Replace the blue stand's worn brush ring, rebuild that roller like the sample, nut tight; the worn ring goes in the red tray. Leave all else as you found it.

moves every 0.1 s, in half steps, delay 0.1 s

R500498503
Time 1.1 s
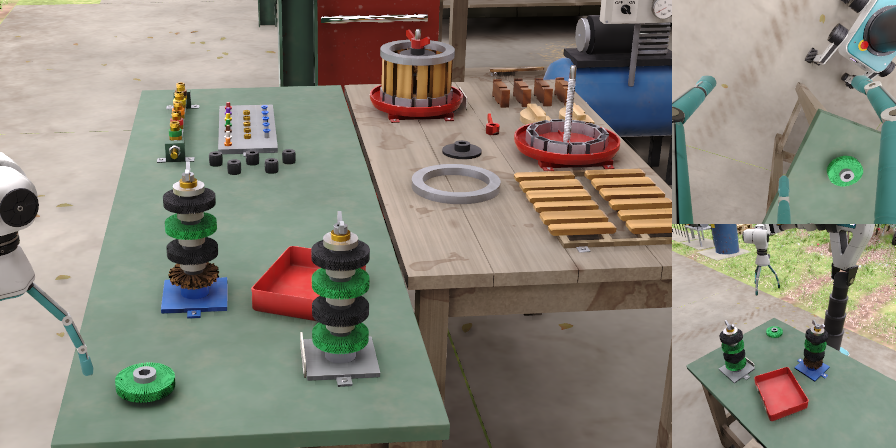C524 R397699555500600500507500600175t500404700i583548700m417548700e332628495

R503492508500498500500t500506500i495497500m505497500
R511484519500494500500t500512500i490494500m510494500
R526466540500486500500t500512500i490494500m510494500
R546446565500478500500t500511500i491495500m509495500
R566424590500468500500t500511500i490495500m510495500
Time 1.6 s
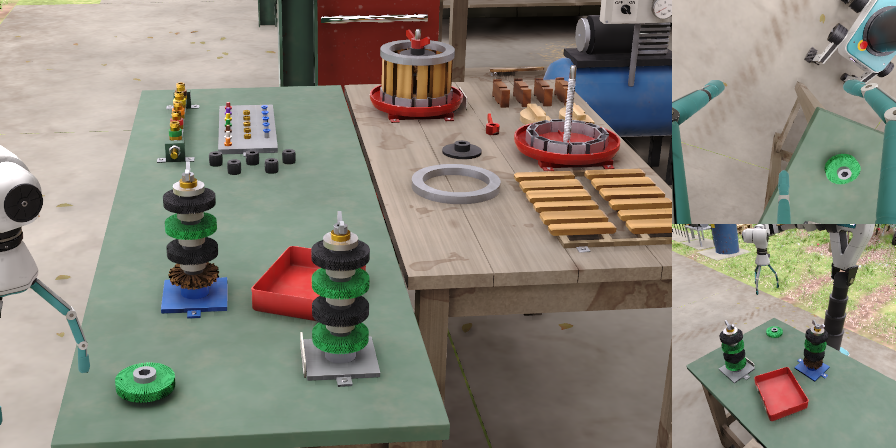C524 R399697557500600500505500600156t500416700i573542700m427542700e334629496

R581406612500462500500t500511500i491495500m509495500e639510566
R589396623500456500500t500511500i491495500m509495500e655468574
R593390628499454498500t500511500i491494500m509494500e655426577
R590392625499454498500t500511500i491494500m509494500e640402577
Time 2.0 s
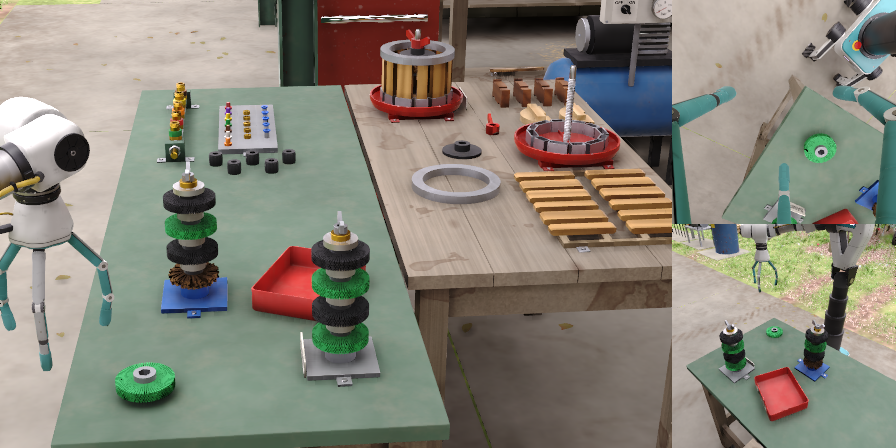C524 R410685571500600501487499599129t500430700i562536700m438536700e354631505

R585398617499458498500t500511500i490494500m510494500e621394578
R570414595499464498500t500511500i490495500m510495500e592410567
R551436572499474498500t500511500i490495500m510495500e564434553
R532458546t500512500i490494500m510494500
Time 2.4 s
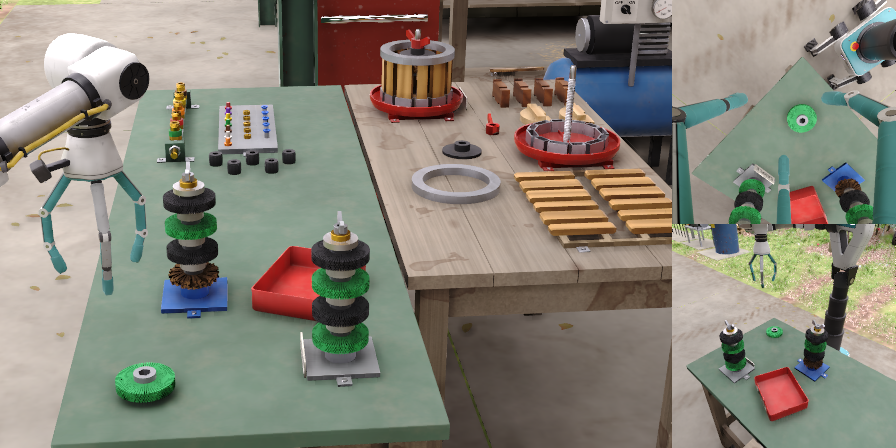C524 R423670589500600500465500594099t500445700i549528700m451528700e375617518

R516476526502492499500t500512500i490494500m510494500
Rt500512500i490494500m510494500
R501494504t500512500i489494500m511494500
Rt500513500i489494500m511494500
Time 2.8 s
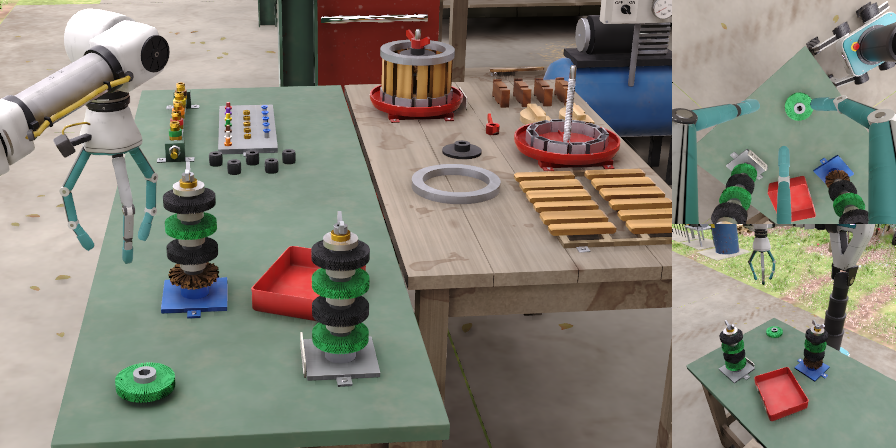C524 R427665595500600500458500591069t500461700i536521700m464521700e380612523

Rt500506500i489494500m511494500
Rt500506500i495497500m505497500
Ri495497500m505497500
Rt500507498i493496498m507496498
